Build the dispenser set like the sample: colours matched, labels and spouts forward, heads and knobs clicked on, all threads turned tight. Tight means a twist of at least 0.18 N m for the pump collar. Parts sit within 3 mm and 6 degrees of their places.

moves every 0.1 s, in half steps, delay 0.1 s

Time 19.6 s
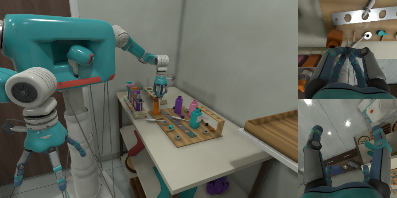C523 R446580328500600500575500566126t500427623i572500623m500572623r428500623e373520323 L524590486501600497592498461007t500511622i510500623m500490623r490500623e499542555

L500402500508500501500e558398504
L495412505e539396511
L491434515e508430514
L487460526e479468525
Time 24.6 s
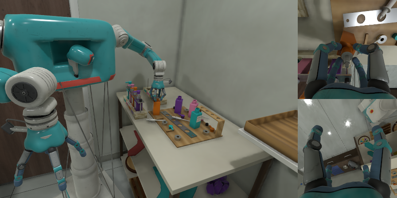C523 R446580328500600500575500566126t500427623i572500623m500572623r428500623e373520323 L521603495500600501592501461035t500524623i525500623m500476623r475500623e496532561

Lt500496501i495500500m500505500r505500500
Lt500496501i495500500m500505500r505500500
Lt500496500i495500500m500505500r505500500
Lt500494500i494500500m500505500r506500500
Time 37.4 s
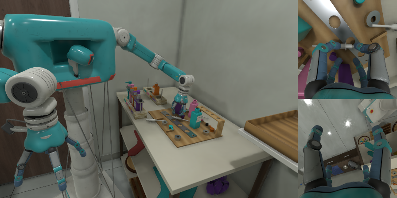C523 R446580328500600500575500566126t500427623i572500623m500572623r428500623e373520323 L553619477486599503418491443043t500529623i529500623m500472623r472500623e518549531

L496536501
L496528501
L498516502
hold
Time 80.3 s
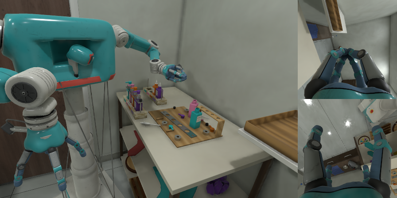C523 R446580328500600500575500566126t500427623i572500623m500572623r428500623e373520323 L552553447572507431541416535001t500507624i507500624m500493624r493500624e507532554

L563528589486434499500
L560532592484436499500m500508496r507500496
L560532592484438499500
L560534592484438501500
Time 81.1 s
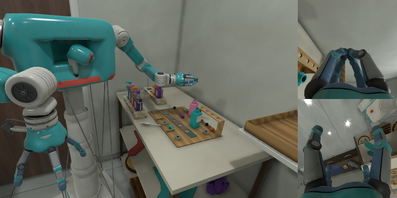C523 R446580328500600500575500566126t500427623i572500623m500572623r428500623e373520323 L578568487599500513491427568001t500507624i507500624m500493624r493500624e494560544

L516528523496484501500t500496497
L504516509
L500506502i494500496
L498500500500500500500r506500496
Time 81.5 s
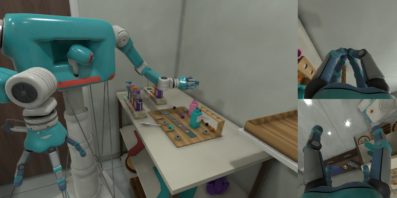C523 R446580328500600500575500566126t500427623i572500623m500572623r428500623e373520323 L580573490598500520486428568002t500508623i507500624m500493624r493500624e493562542

L498498500m500507496
hold
L498494502t500497498i495500497m500505496r505500497
L496486499500500502500t500506500i505500500m500495499r495500500
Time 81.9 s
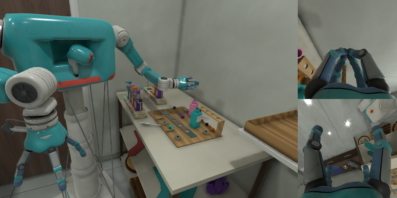C523 R446580328500600500575500566126t500427623i572500623m500572623r428500623e374520323 L580573490598500520486428568001t500508623i507500623m500493624r493500623e493562542

L490482498501500508500t500517500i519500500m500482500r481500500
L479486494502502523500t500522500i524500500m500476500r476500500
L464496487505504538500t500517500m500480500
L451512481507504552500i512500500r488500500
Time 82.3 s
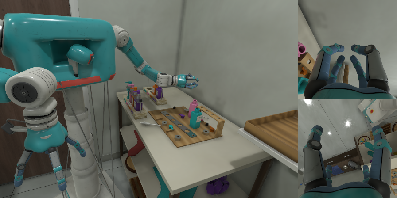C523 R446580328500600500575500566126t500427623i572500623m500572623r428500623e374520323 L575571488597516520499426567039t500527623i526500623m500474623r474500623e493560543

L443526477507504560500m500495500
L439530477509506565500i501500500m500499500r499500500
L439532477508506567500
L441534477508506567500t500499500i499500500m500501500r501500500
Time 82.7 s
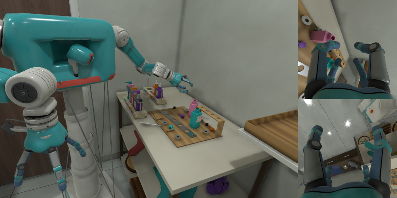C523 R446580328500600500575500566126t500427623i572500623m500572623r428500623e374520323 L562579483579558519536431562047t500530623i530500623m500470623r470500623e497561540

L443534477511504565500
L445534476511504563500
L446534472509506563500i499500500m500501500r501500500e558476472
L446536472509506563500e581436488
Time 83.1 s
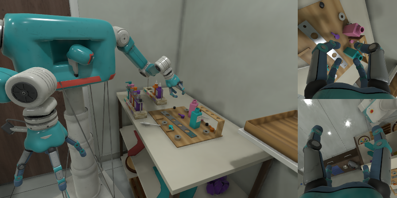C523 R446580328500600500575500566126t500427623i572500623m500572623r428500623e373520323 L549587477544587522568452556045t500529623i529500623m500470623r471500623e506560532

L450538471511504561500e575438479
L459546458509502550500e559464458
L463552445505500538500e546484447
L457556443502498521500e534494449
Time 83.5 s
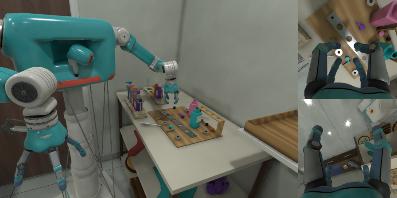C523 R446580328500600500575500566126t500427623i572500623m500572623r428500623e373520323 L539598469510595529582476552044t500529623i529500623m500471623r471500623e520552524

L444556451501498508500e524496460
L418548471499498504500e517492475
L397540485500496502500e515488482
L389538494e506502481
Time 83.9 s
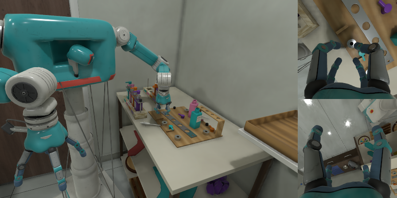C523 R446580328500600500576500566126t500427623i572500623m500572623r428500623e373520323 L522609461506595530582478553044t500529623i529500623m500471623r471500623e524550517

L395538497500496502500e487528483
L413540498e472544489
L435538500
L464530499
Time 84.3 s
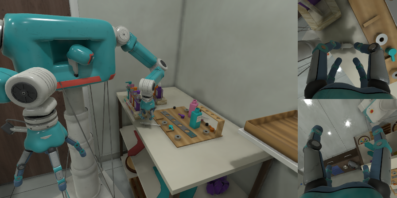C523 R446580328500600500575500566126t500427623i572500623m500572623r428500623e374520323 L503618461505595530581478554044t500529623i529500623m500471623r471500623e520557514

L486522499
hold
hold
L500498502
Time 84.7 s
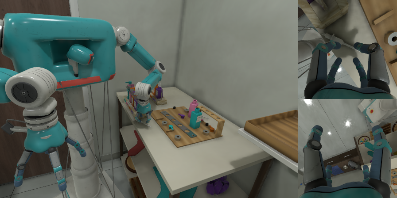C523 R446580328500600500575500566126t500427623i572500623m500572623r428500623e374520323 L501621460505595530581479554044t500529623i529500623m500471623r471500623e518559513

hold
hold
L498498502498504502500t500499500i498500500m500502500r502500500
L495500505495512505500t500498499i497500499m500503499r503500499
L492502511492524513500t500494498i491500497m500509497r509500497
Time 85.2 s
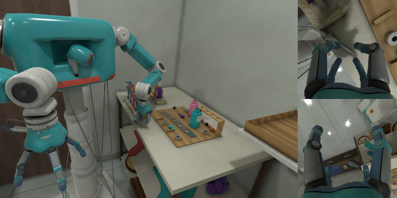C523 R446580328500600500575500566126t500427623i572500623m500572623r428500623e374520323 L501622461505596528583480553043t500528623i528500623m500472623r472500623e519558515

L490504512489536518500t500499500i498500500m500501500r502500500
L487504514488542520500t500497500i494500499m500505499r505500499
L485506514488542520500t500500502i501500502m500499502r499500502
L485506514488542520500t500498499i497500499m500503499r503500499
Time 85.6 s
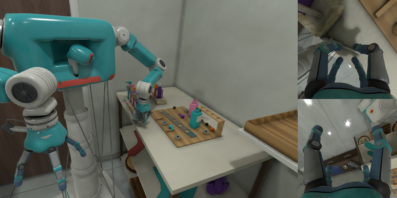C523 R446580328500600500575500566126t500427623i572500623m500572623r428500623e374520323 L499623463498598521596496529035t500525622i523500622m500476622r477500622e521553520

L487508514489540518500t500500501i502500501m500499501r498500501
L490514512489530514500
L492518511494518509500m500498501
L495522507497510504500
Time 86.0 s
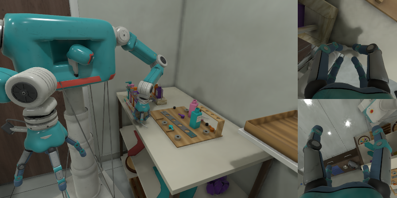C523 R446580328500600500575500566126t500427623i572500623m500572623r428500623e374520323 L496626466489598515599510504035t500525623i524500623m500476623r476500623e521550524

L495524505
L497518504
L498508502
hold
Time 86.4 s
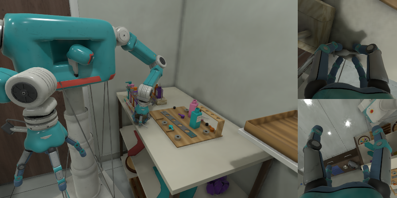C523 R446580328500600500575500566126t500427623i572500623m500572623r428500623e374520323 L495631467489598514599511501036t500525623i524500623m500475623r475500623e520551524

L498500500
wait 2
Lt500495500i495500500m500505500r505500500
hold
L498500502t500495500i495500500
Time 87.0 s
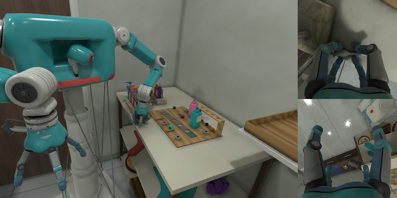C523 R446580328500600500575500566126t500427623i572500623m500572623r428500623e374520323 L495631467489598514599511501032t500523623i523500623m500477623r477500623e520552524

Lt500495500i495500500m500505500r505500500
Lt500495500i495500500m500505500r505500500
Lt500495500i495500500m500505500r505500500
Lt500495500i500500499m500500499r505500500
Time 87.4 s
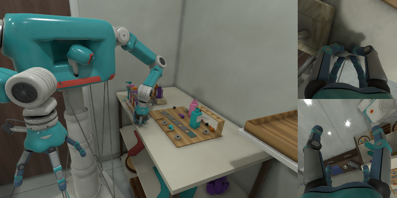C523 R446580328500600500575500566126t500427623i572500623m500572623r428500623e374520323 L495631467489598514599511501021t500516623i518500624m500482624r482500623e520552524

Lt500495500m500499500r505500500
Lt500495500i500500499r505500500
L500498500t500495500r505500500
Lt500499499m500503499r502500499
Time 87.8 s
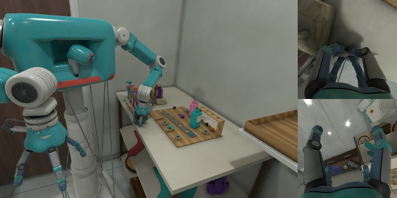C523 R446580328500600500575500566126t500427623i572500623m500572623r428500623e374520323 L495631467489598514599511501017t500511624i519500623m500480624r487500624e520552524

Lt500496497i494500497m500509496r507500496
Lt500493495i489500495m500514494r511500493
Li489500495
L500498498t500493496m500511495
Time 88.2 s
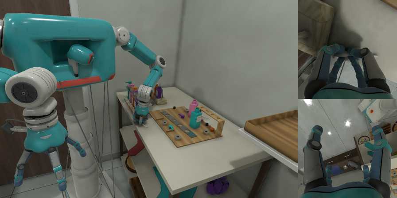C523 R446580328500600500575500566126t500427623i572500623m500572623r428500623e374520323 L495631467489598514599511501013t500510622i517500622m500483623r489500622e520552524

L505496495
L512496488
L517496483
L522496482
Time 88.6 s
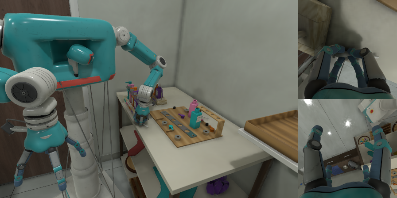C523 R446580328500600500575500566126t500427623i572500623m500572623r428500623e374520323 L497631465489598514599511501013t500510622i517500622m500483623r489500622e521552522

L530496481
L534496480
L536496480
L536496480
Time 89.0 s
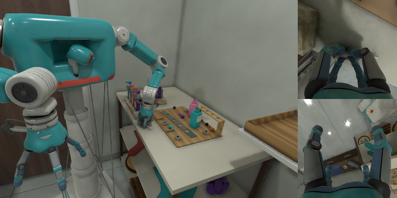C523 R446580328500600500575500566126t500427623i572500623m500572623r428500623e374520323 L504631460489598514599511501013t500510622i517500622m500483623r489500622e523551518

L536498480
L531498483
L522498490
L511498494
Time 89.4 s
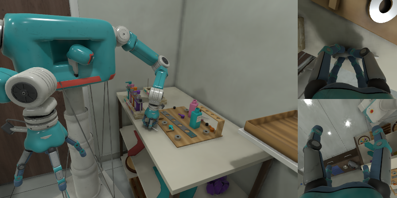C523 R446580328500600500575500566126t500427623i572500623m500572623r428500623e373520323 L511631456489598515599511501013t500510622i517500622m500483623r489500622e525550515

hold
hold
hold
Lt500497498i495500498m500506498r505500498
Lt500499500i499500500m500501500r501500500
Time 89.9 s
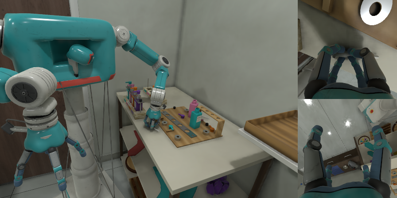C523 R446580328500600500575500566126t500427623i572500623m500572623r428500623e374520323 L512631456489598514599511501013t500510622i517500622m500483623r489500622e525550515

Lt500501500i502500500m500498500r499500500
Lt500503500i503500500m500497500r497500500
Lt500504499i504500499m500496499r496500499
Lt500511500i509500500m500492500r490500500
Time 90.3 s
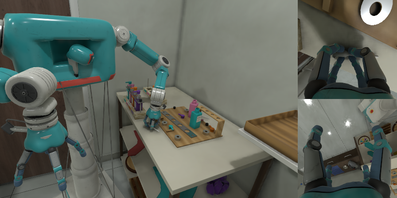C523 R446580328500600500575500566126t500427623i572500623m500572623r428500623e374520323 L512631456489598514599511501019t500513622i519500622m500480623r486500622e525550515

Lt500515500i512500501m500489500r486500500
Li509500501m500492500r488500501
Lt500507501i503500501m500497501
hold
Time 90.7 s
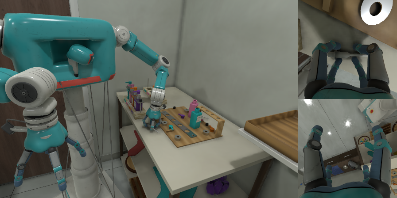C523 R446580328500600500575500566126t500427623i572500623m500572623r428500623e374520323 L512631456489598514599511501042t500527623i529500623m500471623r474500623e525550515

L500494502m500501500
L500488502
L497480504
L495470507498500500500
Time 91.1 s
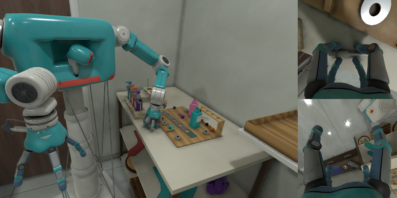C523 R446580328500600500575500566126t500427623i572500623m500572623r428500623e374520323 L512629456489598514599511501041t500527623i528500623m500473623r473500623e525549515

L487466514496500497500
L478470522495500495500
L477476524493500493500
L482484519495500495500
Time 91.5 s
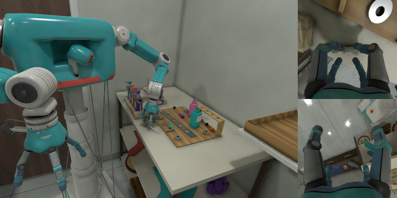C523 R446580328500600500575500566126t500427623i572500623m500572623r428500623e374520323 L509623460492599510600508501041t500527623i528500623m500473623r473500623e525545521

L490492512496500497500
hold
L498498502
hold
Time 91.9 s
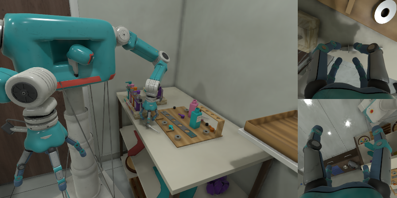C523 R446580328500600500575500566126t500427623i572500623m500572623r428500623e374520323 L507622461494599509600506500041t500527623i528500623m500473623r473500623e525544523

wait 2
L498502498500498500500
L497508495500496498500
L494516497500494498500
L492522497500492498500
